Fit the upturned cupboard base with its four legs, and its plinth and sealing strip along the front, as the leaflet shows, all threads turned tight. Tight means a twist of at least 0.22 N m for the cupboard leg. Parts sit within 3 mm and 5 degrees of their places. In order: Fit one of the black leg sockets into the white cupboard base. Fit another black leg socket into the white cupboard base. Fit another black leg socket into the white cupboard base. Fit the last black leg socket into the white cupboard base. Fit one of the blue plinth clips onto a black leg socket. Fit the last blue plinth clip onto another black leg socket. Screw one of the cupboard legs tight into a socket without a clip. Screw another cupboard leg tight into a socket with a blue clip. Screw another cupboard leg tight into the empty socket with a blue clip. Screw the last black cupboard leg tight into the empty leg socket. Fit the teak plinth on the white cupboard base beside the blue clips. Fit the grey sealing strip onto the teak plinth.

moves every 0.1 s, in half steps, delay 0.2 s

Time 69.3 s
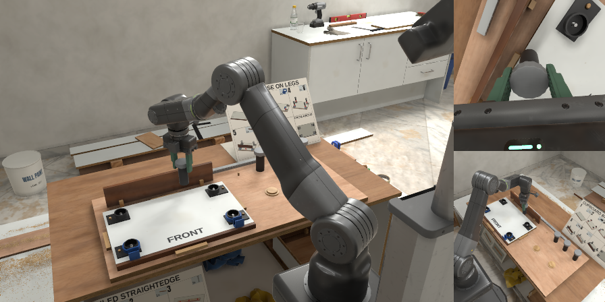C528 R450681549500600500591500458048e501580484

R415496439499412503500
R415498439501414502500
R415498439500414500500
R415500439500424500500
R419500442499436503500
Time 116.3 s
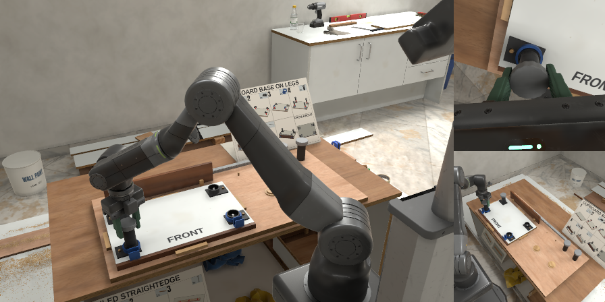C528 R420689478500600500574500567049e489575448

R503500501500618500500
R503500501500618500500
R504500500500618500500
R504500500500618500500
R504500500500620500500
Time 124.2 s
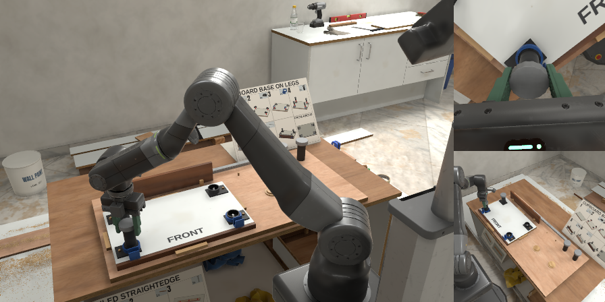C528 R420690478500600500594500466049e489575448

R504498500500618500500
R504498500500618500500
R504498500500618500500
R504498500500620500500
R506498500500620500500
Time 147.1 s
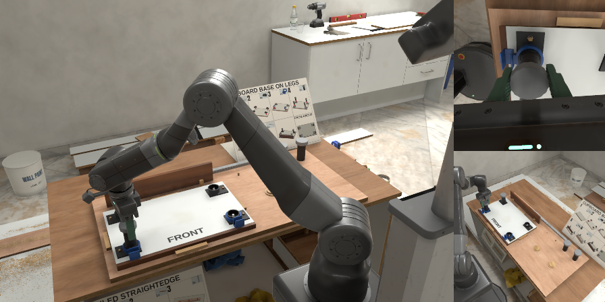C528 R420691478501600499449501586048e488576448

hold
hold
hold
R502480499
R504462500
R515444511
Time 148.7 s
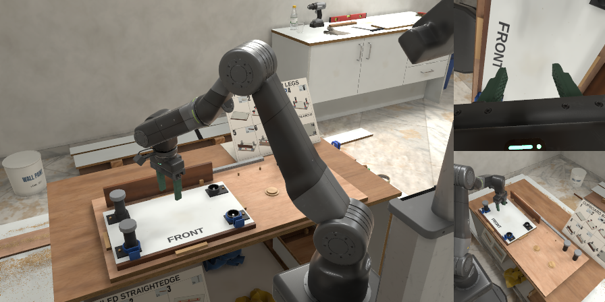C528 R451677509500600499426500567066e509564461

R594498589500446500500
R592498588502446499500
R592498588502446499500
R592500588502446499500
R592500588502446499500
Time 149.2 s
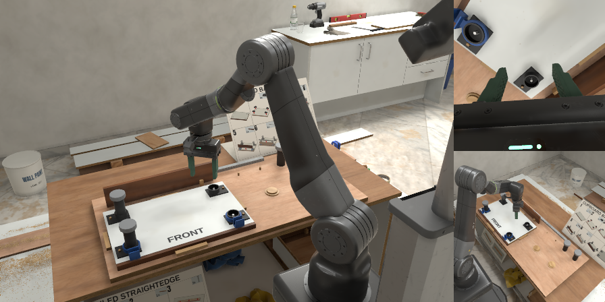C528 R475676534500600499403500524066e518563472

R590498589502446499500
R592498588500446500500
R592498588499446498500
R590498589502446499500
R590498589502446499500
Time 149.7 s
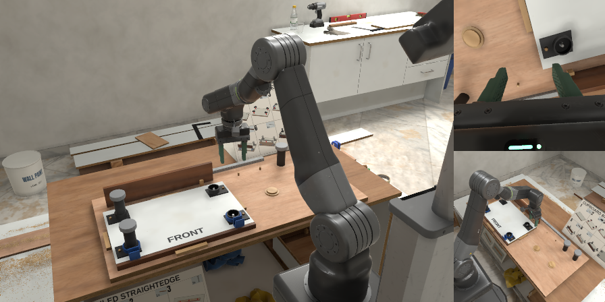C528 R500677558500600500404500474066e527566486

R592498588502448499500
R589500587502450499500
R589502587502452499500
R586506584502458499500
R578510576500464500500
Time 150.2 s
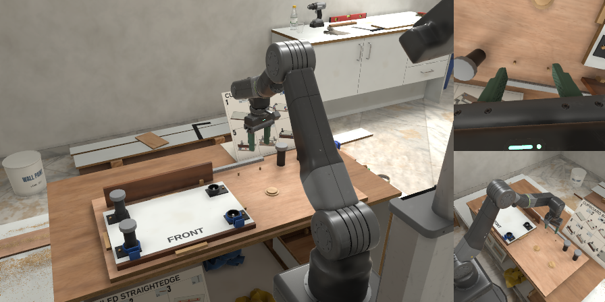C528 R524677583500600500427500431066e536574501

R566514562500472500500
R552518550502480499500
R532522530502488499500
R517522515
R506514504502498499500
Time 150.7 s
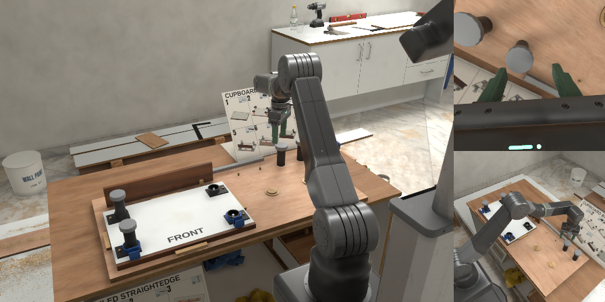C528 R543680602500600500452500413066e544586516

hold
hold
hold
hold
hold
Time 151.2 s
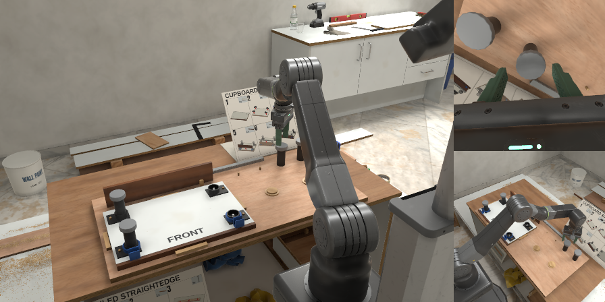C528 R546684604500600501454501411066e545589518

R497498497
R496498495
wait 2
R499498498
hold
R499504498
R499518498500502500500
R499534498
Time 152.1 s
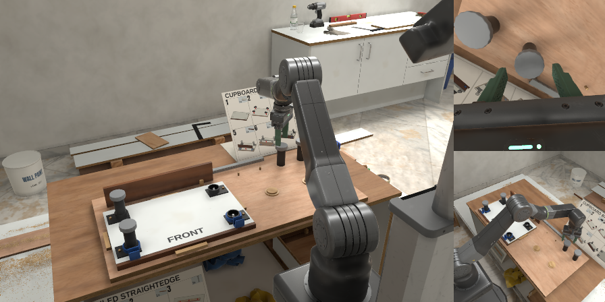C528 R545684604500600501454501411066e545589518

R499544498500502500500
R501546497
R501536497
R499522496
R499510496
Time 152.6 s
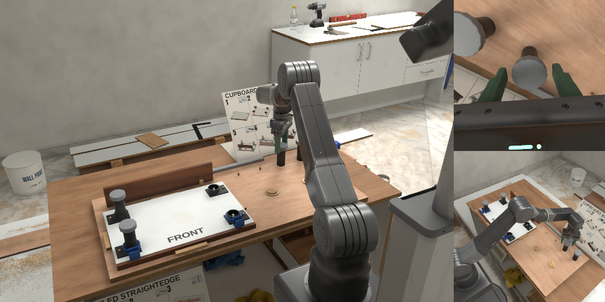C528 R545693604500600500453500412066e544593521

hold
hold
R499496498500500500473
hold
R499498498
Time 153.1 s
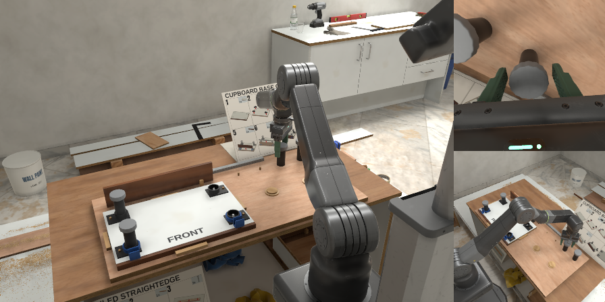C528 R545696604500600500453500412066e544594522

hold
hold
hold
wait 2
R501480497
R498462494
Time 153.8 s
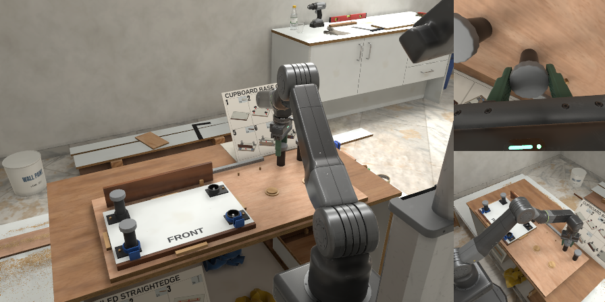C528 R545696604500600500453500412049e544594522

R488448477500496500500
R478446457500490500500
R466454438500478500500
R461468425500464500500
R456480418500448500500
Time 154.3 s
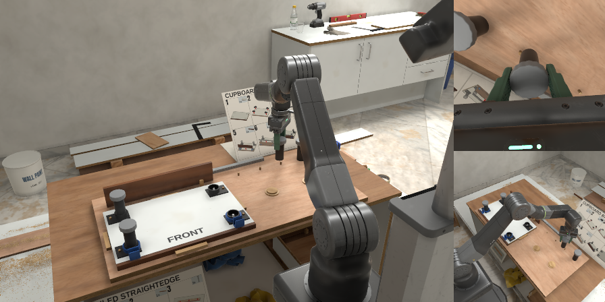C528 R542685598500600501458501409049e544587516

R456486417500434500500
R456492417500424500500
R456494417500418500500
R457496416500414500500
R457496416500414500500
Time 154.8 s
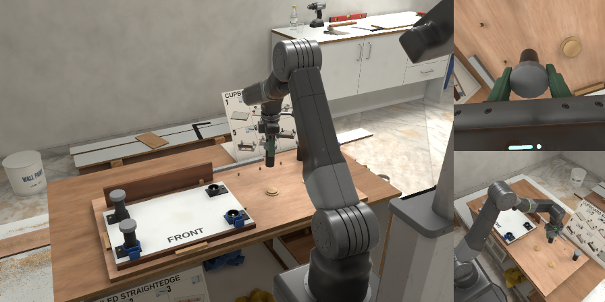C528 R530682576500600501514501401049e540572500

R458498418500414500500
R456498418500414500500
R456498418498414501500
R456498417498414501500
R457498416500414500500
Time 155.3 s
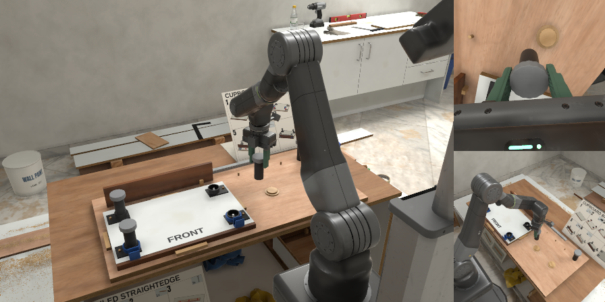C528 R518681554500600501582501442049e536563486

R457498416500416500500
R458498418500416500500
R458500418500418500500
R458500418498426501500
R459500420498438501500
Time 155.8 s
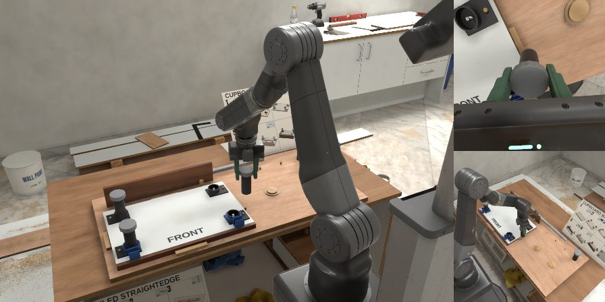C528 R507681532500600501598500518049e533558472

R462502427498454501500
R468504437500468500500
R480508456500482500500
R490512476
R496508491
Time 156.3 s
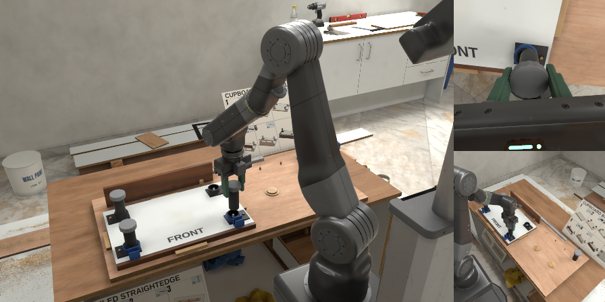C528 R497682513500600500580500560049e530555462

hold
R502500499
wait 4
R504500500
hold
hold
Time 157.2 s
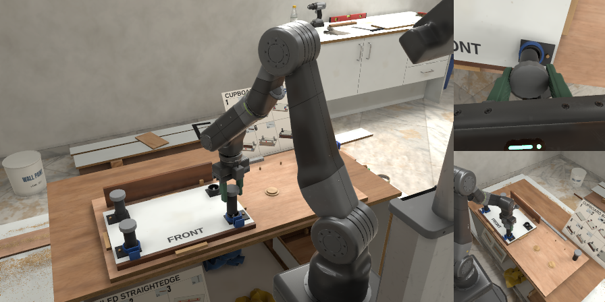C528 R496684511500600500579500561049e529555461

hold
R502500499
R504504500
R505508502
R503508501
R502508499
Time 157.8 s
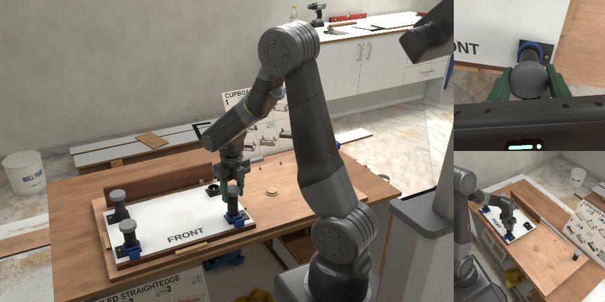C528 R496685511500600500579500561049e529555462

R501508497
R502508499
R502506499
R502506499
R502508499
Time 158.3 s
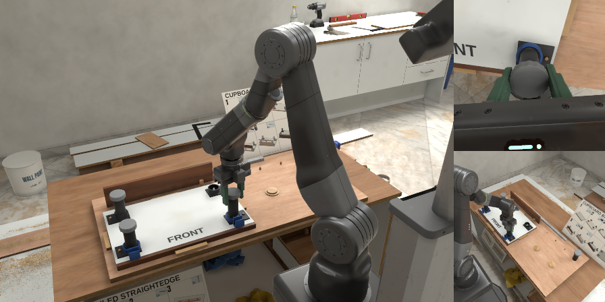C528 R496688511500600500579500561049e527556463

R502506499
R502502499
hold
hold
R502502499501532502500
R502502499501568502500
